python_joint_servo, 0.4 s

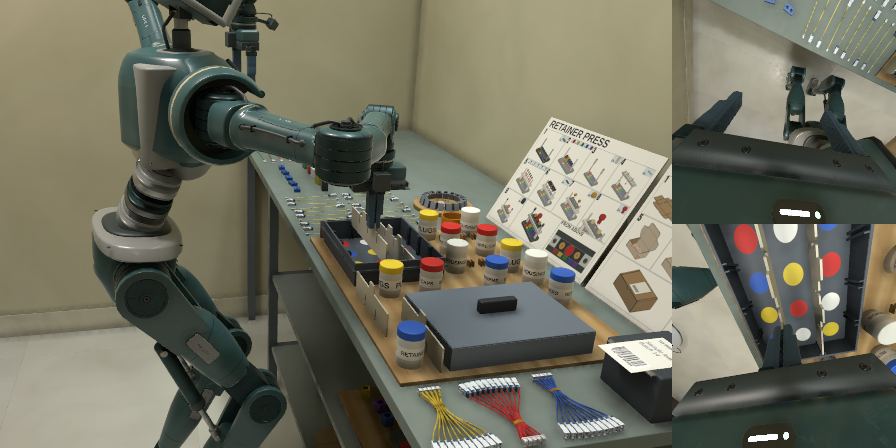R joints 87 72 -88 128 -91 90 -25, 349 -283 105, 0 0 -100, 99 -16 0, 2. L joints 13 128 26 132 -37 90 -133, 240 258 325, 0 0 -100, 0 -100 0, 110. Torso joints 347. Base. Camera -271 -1431 566, 40 85 -34, 91 -41 4
right.servo_j([1.511, 1.263, -1.534, 2.230, -1.595, 1.569, -0.445])
right.gripper.move(0.002)
left.servo_j([0.220, 2.234, 0.449, 2.302, -0.641, 1.564, -2.330])
left.gripper.move(0.110)
torso.move(0.347)
base.move(0.000, 0.000, 0.000)

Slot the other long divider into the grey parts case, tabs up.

right.servo_j([1.502, 1.256, -1.644, 2.221, -1.672, 1.475, -0.440])
right.gripper.move(0.000)
left.servo_j([0.221, 2.235, 0.451, 2.298, -0.638, 1.568, -2.331])
torso.move(0.345)
